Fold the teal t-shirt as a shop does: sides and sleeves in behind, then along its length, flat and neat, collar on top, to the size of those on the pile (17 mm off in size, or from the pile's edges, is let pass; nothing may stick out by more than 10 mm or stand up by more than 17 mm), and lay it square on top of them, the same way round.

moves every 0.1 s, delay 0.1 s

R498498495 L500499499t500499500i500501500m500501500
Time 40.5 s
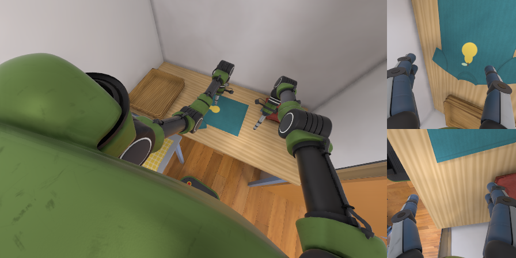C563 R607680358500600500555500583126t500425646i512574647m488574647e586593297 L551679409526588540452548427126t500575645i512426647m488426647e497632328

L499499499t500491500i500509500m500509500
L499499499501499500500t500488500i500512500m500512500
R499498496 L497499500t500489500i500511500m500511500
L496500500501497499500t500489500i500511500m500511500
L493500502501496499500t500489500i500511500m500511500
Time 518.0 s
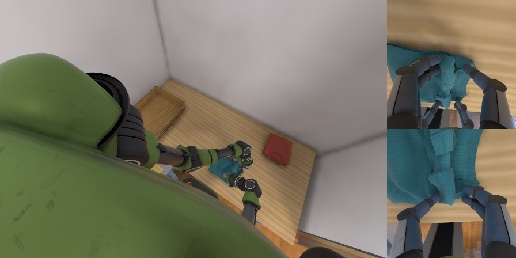C563 R562740274499600509580506440042t500469645i512529647m488528647e540652188 L582740301492600500580506440043t500531645i512471646m488471646e496650287

R507500494498500497500 L507499494498500497500
R507500494498500497500 L507499494498500497500
R506500494497500497500 L506500494498500497500
R506499494497500497500 L506500494498500497500
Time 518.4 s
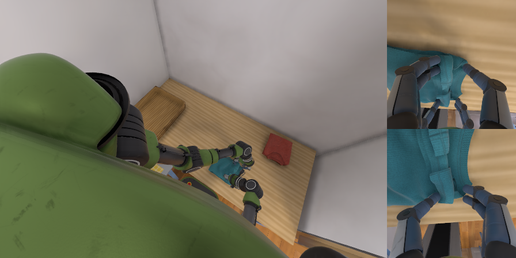C563 R565740272503600507580501440042t500470645i512529647m488529646e539652188 L585740299496600497580502440043t500530645i512471646m488471646e498649287

R506499495498500497500 L506500494498500497500
R507500495498500497500 L507500494498500497500
R507500495498500497500 L506500494498500497500
R507500494498500497500 L507499495498500497500
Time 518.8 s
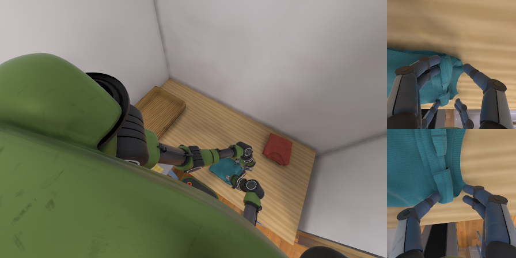C563 R568740270506600504580498440042t500470645i512529647m488529646e539652188 L587740297499600495580498440043t500530645i512471646m488471646e499649287

R506499494498500497500 L507499495498500497500
R506500494498500497500 L507499495498500497500m500501500
R506500494498500497500 L506500494498500497500
R504500495 L504500495
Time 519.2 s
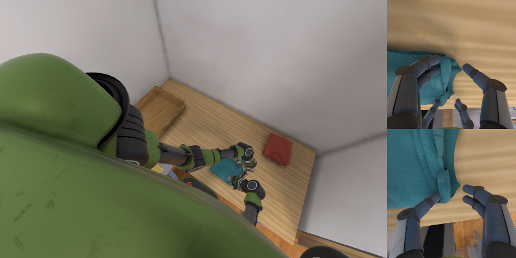C563 R570740268509600502580494440042t500470645i512529647m488529646e538652188 L590740295502600492580494440043t500530645i512471646m488470646e500648287

R502499497499500499500 L502500497499500498500
R501499498 L501499498
R500497499 L500497499
R500493499 L500493499500500501500m500501501
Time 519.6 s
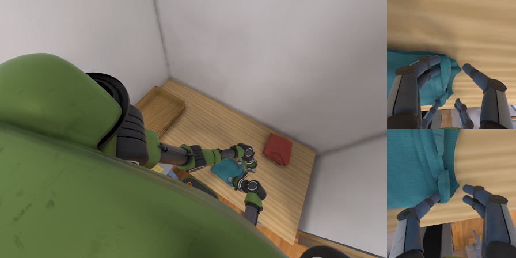C563 R572740267511599500580492441042t500470645i512529647m488529646e537652188 L592740294504600491580491440042t500530645i512471646m488471646e501648287

R500488499501500501500 L500488499
R501485499502500502500 L500484499501500502500
R500483499 L499482499502500502500
R497483501501500502500 L497483502502500502500m500500499
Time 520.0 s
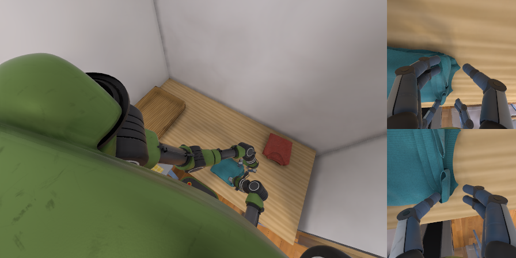C563 R572736267509600502580493440042t500470645i512529647m488529646e535651187 L592736294503600492580493440042t500530645i512471646m488472647e499649287

R493484504501500502500 L494484504
R490485506 L490486506501500502500
R488487507501500501500 L488486508m500499500
R487487508501500501500 L488486508501500502500
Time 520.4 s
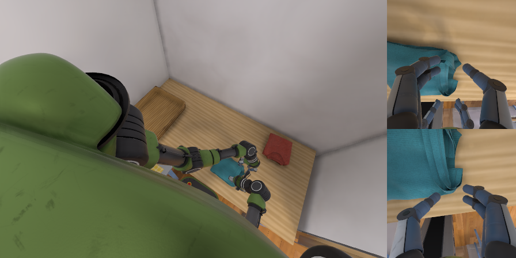C563 R571732268508600503580496440042t500470645i512529647m488529646e536651186 L590732295501600493580495440042t500530645i512471646m488472646e497650286

R486487508501500502500 L487487509
R487487508 L487487508501500502500
R487487507501500502500 L488487508
R488488507 L488488508501500502500
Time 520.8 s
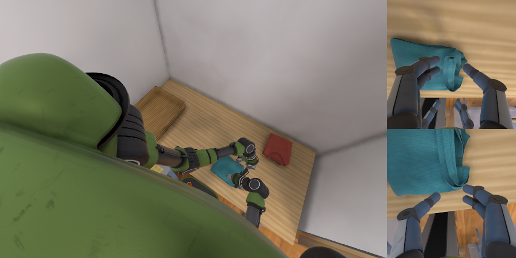C563 R566727271506600504580497440042t500470645i512529647m488529646e538651184 L586727298499600494580497440042t500530645i512471646m488471646e493651286

R489489506502500501500 L490490507501500501500
R492492504 L492492505
R495495502501500501500 L495495503
hold
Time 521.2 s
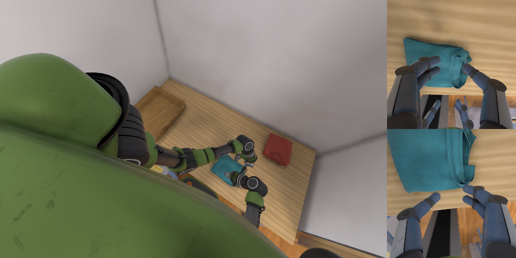C563 R563723273505600505580499440042t500470645i512529647m488529646e539650183 L583723301498600495580499440042t500530645i512471646m488471646e490652286

hold
hold
hold
Rt500496500i500504500m500504500 L499500499t500505500i500495500m500495500
R500501499t500492500i500508500m500508500 L500501498t500507500i500493500m500493500
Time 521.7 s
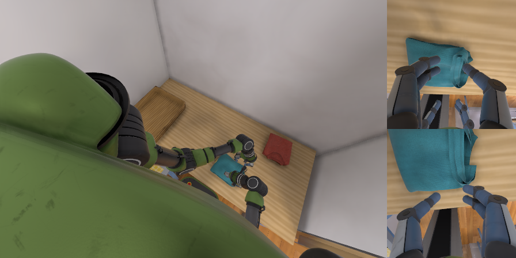C563 R563723274504600505580500440042t500470645i512529647m488529646e539650183 L582723301498600495580499440042t500530645i512471646m488471646e490652286

R503504497i500507500 L501504497501500500500
R507507496 L503506496
R510509494 L505509495
R511510494 L506510494
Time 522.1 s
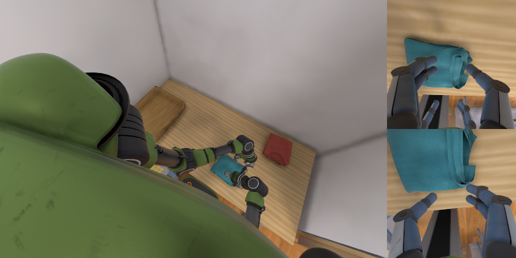C563 R564724273504600505580500440056t500463645i512536647m488536646e539650184 L583724301497600496580500440055t500537645i512465646m488465646e490652286

R511512493 L506511494500500501500
R511512493 L506511494
R511512493500500499500 L506512494
R509513494 L504513494
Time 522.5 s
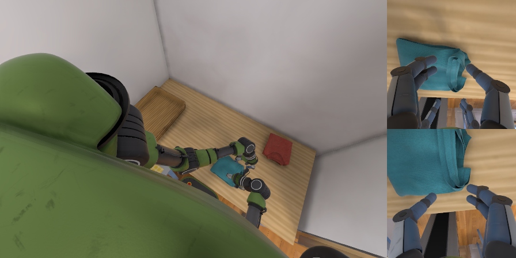C563 R568728271504600505580500440057t500462645i512537647m488537646e536651186 L586728299496600496580500440056t500537645i512464646m488465646e494651286

R507515495 L503514496
R504516497 L501515498
R502517499 L500516499
R500517500 L499516499
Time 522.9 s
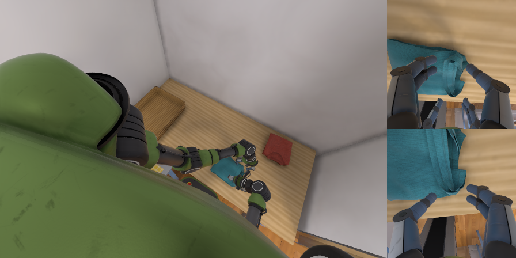C563 R571734269504600505580500440057t500462645i512537647m488537646e535651188 L587733298496600496580501440056t500537645i512464646m488465646e497650286

R499517499 L499515500
R498515499 L499513500
R499510499 L499509500
R499506500 L499505499
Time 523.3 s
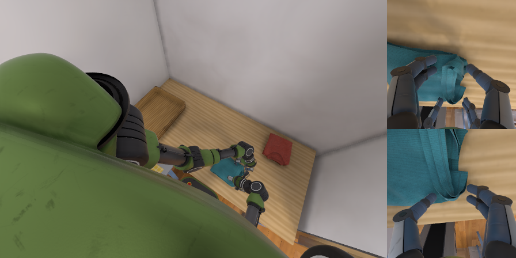C563 R571740269504600505580500440057t500462645i512537647m488537646e536652190 L587739297496600496580501440056t500537645i512464646m488465646e499649287

hold
hold
hold
Rt500504500i500496500m500496500 Lt500496500i500504500m500504500
Rt500505500i500495500m500495500 Lt500495500i500505500m500505500
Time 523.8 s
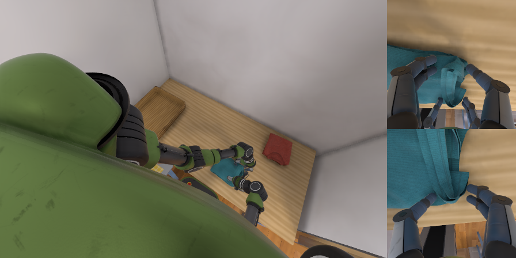C563 R571741269504600505580500440056t500463645i512536647m488536646e537652190 L587740297496600496580501440055t500536645i512465646m488465646e500648287

Rt500505500i500495500
Rt500505500i500495500m500495500 Lt500495500i500505500m500505500
Rt500505500i500495500m500495500 Lt500495500i500505500m500505500
Rt500505500i500495500m500495500 Lt500495500m500505500
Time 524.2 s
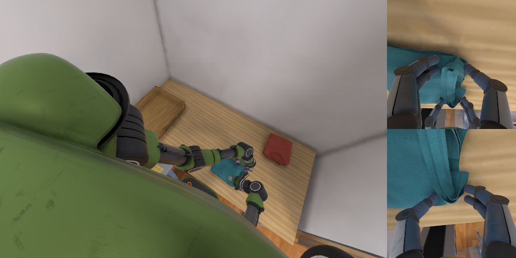C563 R571741269504600506580500440046t500468646i512531647m488531647e537652190 L587740297496600496580501440044t500531645i512470646m488470647e500648287

Rt500505500i500495500m500495500 Lt500495500i500505500m500505500
Rt500505500i500495500m500495500 Lt500495500i500505500m500505500
Rt500505500i500495500m500495500 Lt500495500m500505500
Rt500505500i500495500m500495500 Lt500495500i500504500m500505500
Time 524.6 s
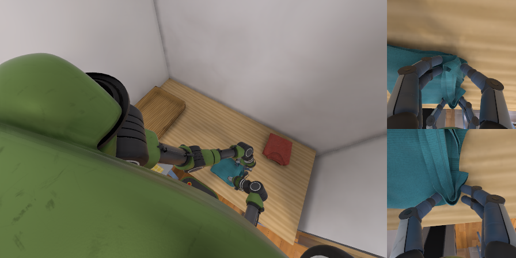C563 R571741269504600506580500440034t500474646i512525647m488525646e537652190 L587740297496600496580501440032t500525645i512476646m488476646e500648287

Rt500505500i500495500m500495500 Lt500495500i500504500m500505500
Rt500505500i500495500m500495500 Lt500495500i500504500m500505500
Rt500505500i500495500m500495500 Lt500495500i500504500m500505500
Rt500505500i500495500m500495500 Lt500495500i500504500m500505500
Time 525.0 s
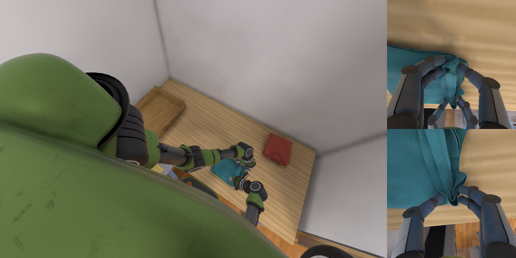C563 R571741269504600505580500440021t500481646i512519647m488519646e537652190 L587740297496600496580501440020t500518645i512480646m488482647e500648287

Rt500505500i500495500m500495500 Lt500495500i500504500m500505500
Rt500505500i500495500m500495500 Lt500495500i500504500m500505500
Rt500505500i500494500m500495500 Lt500495500i500504500m500505500
Rt500505500i500494500m500495500 Lt500495500i500504500m500505500
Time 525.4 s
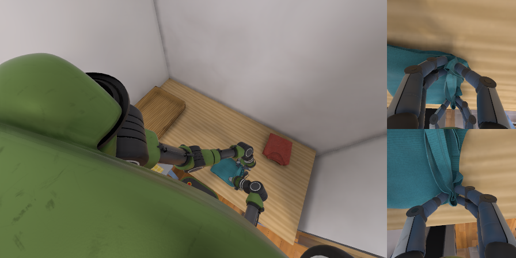C563 R571741269504600505580500440011t500486646i512514647m488514647e537652190 L587740297496600496580501440011t500514645i512484646m488487647e500648287

Rt500505500i500494500m500495500 Lt500495500i500505500m500506500
Rt500506500i500494500m500495500 Lt500495500i500505500m500506500
Rt500506500i500494500m500495500 Lt500494500i500505500m500507499
Rt500507499i500493499m500494499 Lt500493499i500505500m500508499
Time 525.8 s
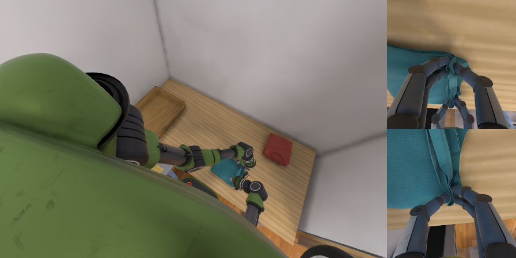C563 R571741269504600505580500440003t500490647i512509648m488510647e537652190 L587740297496600496580501440004t500510646i512489647m488490648e500648287

Rt500502498i500491498m500493499 Lt500498499i500506500m500508499
Rt500502498m500492499 Li500507499m500504498
Ri500496498m500492499 Li500508499
Rt500509497i500494497m500495497 Li500508499
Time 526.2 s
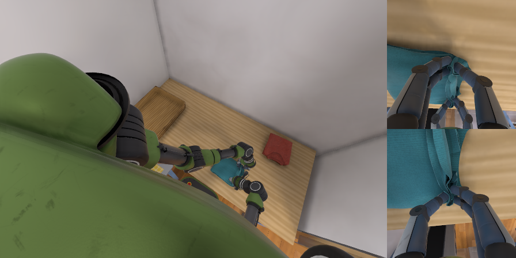C563 R571741269504600505580500440002t500487647i512505648m488507648e537652190 L587740297496600496580501440002t500511647i512492648m488492648e500648287

Rt500518492i500487494m500489494 Lt500495498i500503498m500505498
Rt500526487i500481490m500483490 Lt500487494i500509495m500511496
Rt500527485i500478489m500480490 Lt500478489i500515492m500518492
Lt500473485i500520489m500522489
Rm500481490
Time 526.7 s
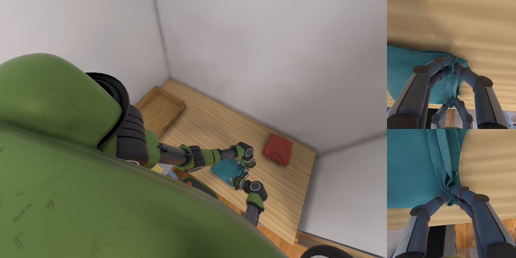C563 R571741269504600505580500440000t500491646i512505647m488505647e537652190 L587740297496600496580501440000t500510646i512494647m488493647e500648287

Ri500480489 Lt500475486
Li500519490
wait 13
L499499500
R498498500 L499498501501500500500
R497495500501500501500 L498496501501500501500
R496492500502500502500 L498493501502500502500
R495489501503500504500 L497489502502500503500
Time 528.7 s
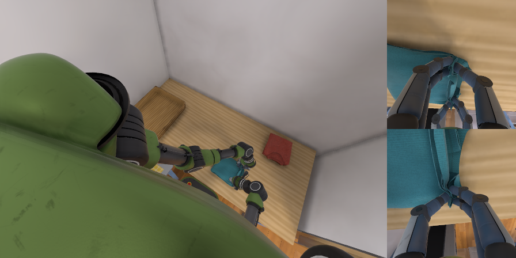C563 R571741269504600506580500440000t500491646i512504647m488505647e537652190 L587740298496600497580501440000t500510646i512494647m488493647e500648287

R495486502503500504500 L496486502503500503500
R494484502503500505500 L495485503503500504500
R493484502503500505500 L495484504504500505500
R492484503504500506500 L494484504504500506500
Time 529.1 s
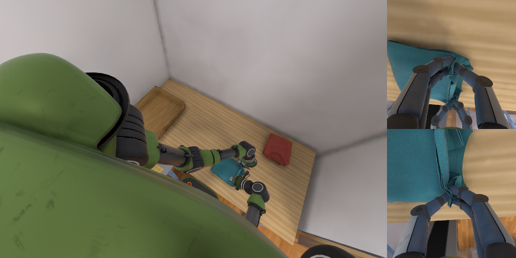C563 R569736270500600509580506440000t500491646i512504647m488505647e535652190 L586736298492600500580506440000t500510646i512494647m488493647e498649286

R491484504504500506500 L494484504504500506500
R491484504505500506500 L493485505505499506500
R491484504505500506500 L493485505505499506500
R491484503505500506500 L493485505505500506500
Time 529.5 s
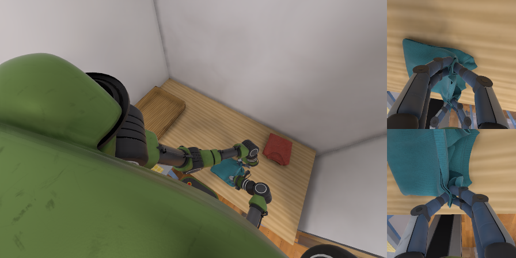C563 R567731272493599514579514441000t500491646i512504647m488505647e533651189 L584731300485599505579514441000t500509646i512494647m488493647e498649286

R491484504505500507500 L494484505505500506500
R491485504504499507500 L493485506505500507500
R490486504505500507500 L493485506505500507500
R489486505505500507500 L492486506505500507500
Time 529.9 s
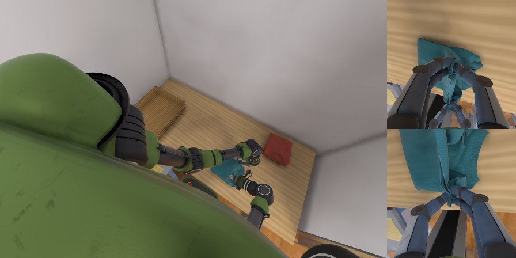C563 R564725273485597520578524442000t500491646i512504647m488505647e532651189 L582725302478597510578524442000t500509646i512494647m488493647e498649285

R488487505505500507500 L491486506505500507500
R488487505505500507500 L490487505506500508500
R489488504505500507500 L490487505506500507500
R491489504505500507500 L492489505505500506500
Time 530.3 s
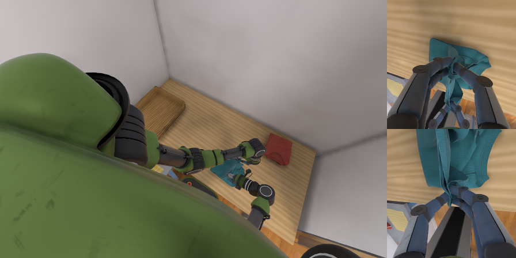C563 R560721275477594526576534444000t500491646i512504647m488505647e531651189 L579721305470594516576534444000t500509646i512494647m488493647e499649285

R492492503504500505500 L494491504503500505500
R494494502503499503500 L496494503502500504500
R496497501501499502500
hold
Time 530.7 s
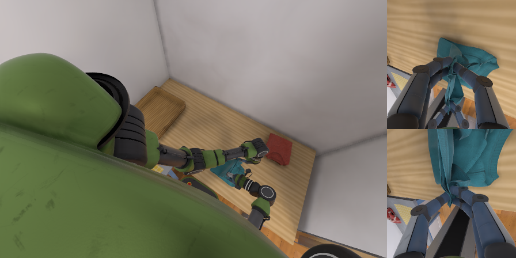C563 R557718277471591530573542446000t500491646i512504647m488504646e530650189 L576717306463591521573542446000t500509646i512494647m488493648e500648285

R498499499 L499499500
hold
hold
hold
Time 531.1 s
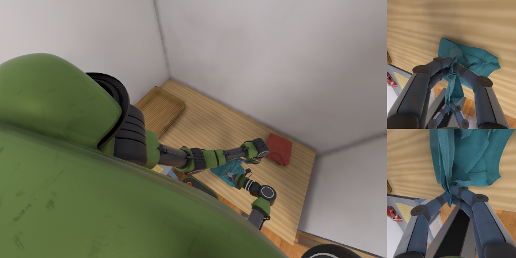C563 R557717277470590530573542446000t500491646i512504647m488504646e530651189 L576717306463590521573542446000t500509646i512494647m488493648e500648285

R497500500 L497500501 B500498500
R494500501 L495500501 B501496500
R492500502 L493500502 B502494500
R491499502 L492499502 B502492500
R489499503 L489499504 B502490500
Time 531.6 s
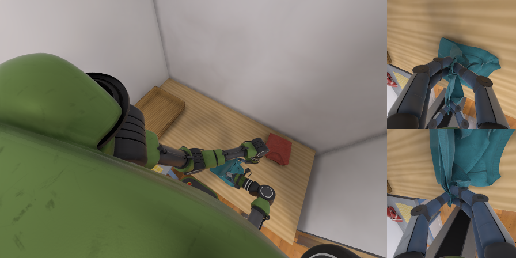C563 R556717278470591530573542446000t500491646i512504647m488504646e532650188 L575717307463591521573542446000t500509646i512494647m488493648e500649284

R487499503 L487500504 B503489500
R484499504 L485500504 B503488500
R483500505 L483500505 B503486500
R481500505 L482500506 B504485500
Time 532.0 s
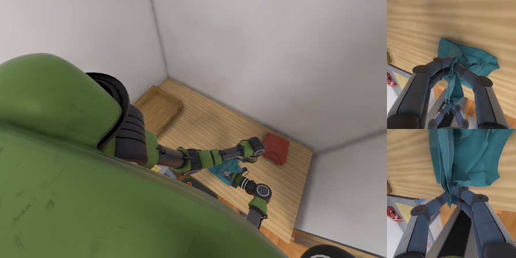C563 R552717279470591530573542446000t500491646i512504647m488504646e533650186 L571717308463590521573542446000t500509646i512494647m488493648e496650285

R481500505 L481499506 B504485500
R481499505 L481500506 B504484500
R480499506 L481499506 B504484500
R480499505 L480500506 B504484500
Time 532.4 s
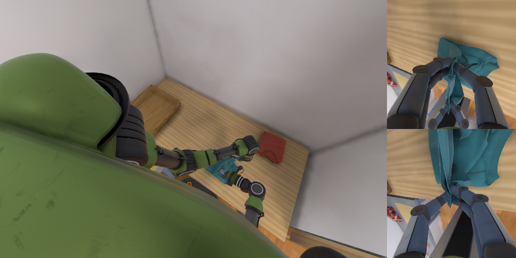C563 R545717281470591530573542446000t500491646i512504647m488504646e538649181 L564717311463591521573542446000t500509646i512494647m488493648e489653284

R480499505 L481500506 B504485500
R481499505 L481500506 B503486500
R482499505 L483499506 B503487500
R483500504 L484499505 B503488500
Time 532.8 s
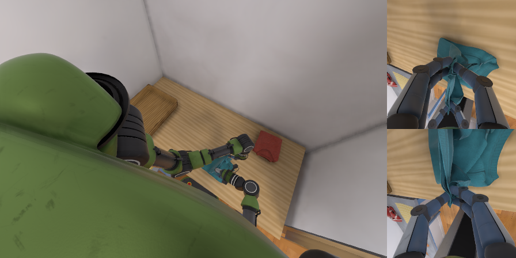C563 R539717283470591530573542446000t500491646i512504647m488504646e541649179 L558717313463591521573542446000t500509646i512494647m488493648e484654283

R485500504 L486499504 B503489501
R487500503 L488500504 B502491501
R490499503 L490500504 B502493500
R491499502 L492499503 B501495499
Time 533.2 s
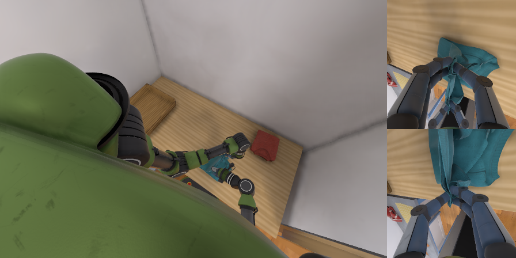C563 R535717285470591530573542446000t500491646i512504647m488504646e545649178 L554717314463591521573542446000t500509646i512494647m488493648e480655283

L494500502 B501496500
hold
hold
hold
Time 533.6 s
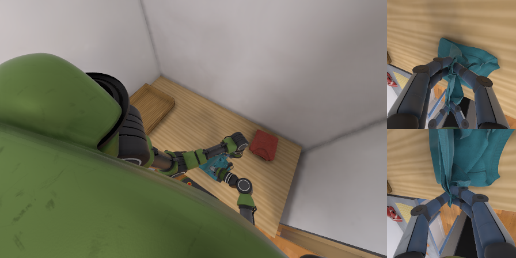C563 R533717286470590530573542446000t500491646i512504647m488504646e547649178 L552717315463590521573542446000t500509646i512494647m488493648e479655283

hold
R499499500 L499499500
R498498500500499499500 L498498500500499499500
R496496502499499498500 L497496502499499498500
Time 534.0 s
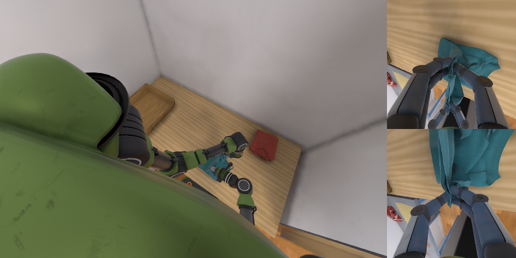C563 R533717286470590530573542446000t500491646i512504647m488504646e547649178 L552717315463590521573542446000t500509646i512494647m488493648e479655282

R493493504498498497500 L495493503498498497500
R490490507498497496500 L492490506497497496500
R487487509497496495500 L490488508497496495500
R485485511497495495500 L489486509497495494500
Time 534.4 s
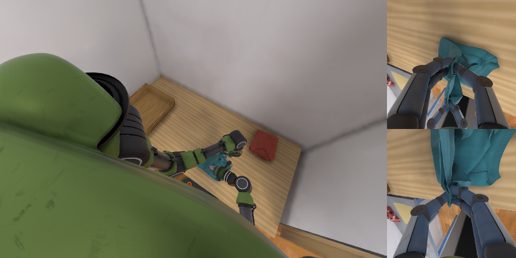C563 R531715287472592528575539447000t500491646i512504647m488504646e549650179 L551715316465592518575539447000t500509646i512494647m488493648e477656282

R485484511496495494500 L488486509497495494500
R485484511496494494500 L488485510496494494500
R485485511496495494500 L487485510496495494500
R484485511496496494500 L487486511496496493500
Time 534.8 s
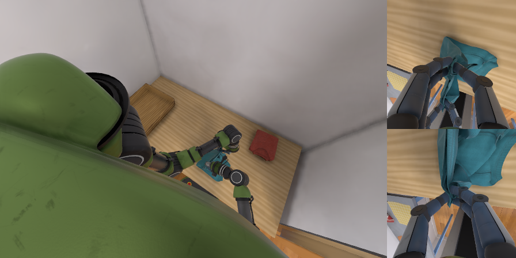C563 R527710291477595522581531450000t500492645i512504647m488504646e554652184 L547711319471595512581532450000t500509646i512494647m488493648e473656281

R483486511496497493500 L486487511496497493500
R483487512496498493500 L486488511496498493500
R483488512496499493500 L485489511496499493500
R482488512496499493500 L485489512496500492500
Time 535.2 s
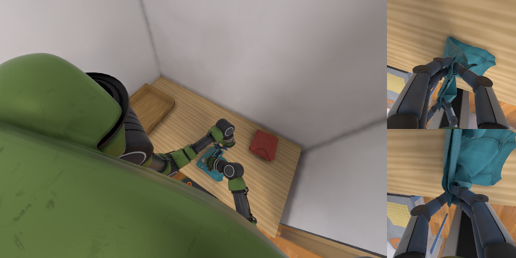C563 R522706295485597517585522452000t500492645i512504647m488504646e557654192 L543706323478597506585522452000t500509646i512494647m488493647e469657280

R482488512496500493500 L484489512496500492500
R482489512496500493500 L484490512496500492500
R482491513496500493500 L484491512496500492500
R481493513496499493500 L485494512496500493500
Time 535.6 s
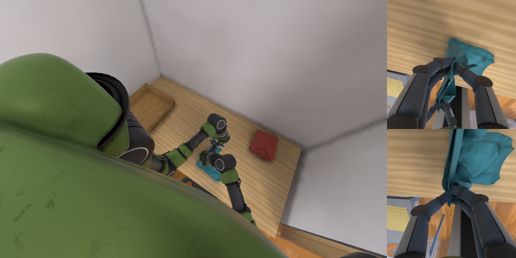C563 R517702300493599512586512451000t500492645i512504647m488504647e558656201 L538703327487599501587512451000t500509646i512494647m488493647e465657279

R482494513496499494500 L485495512497500494500
R484496511497500495500 L487497510498500495500
R488497508498500496500 L490497508498500495500
R491498505499500497500 L494498505
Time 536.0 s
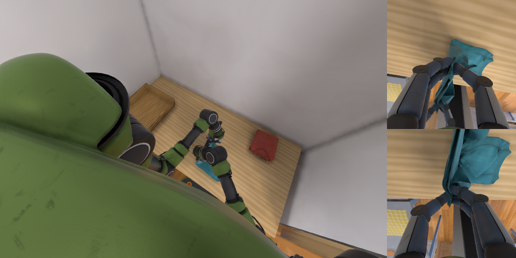C563 R511700304501600507587503451000t500492645i512504647m488505647e555657211 L533701331494600497587503451000t500509646i512494647m488493647e464657277

R495499502 L497498503
L499499501
hold
hold
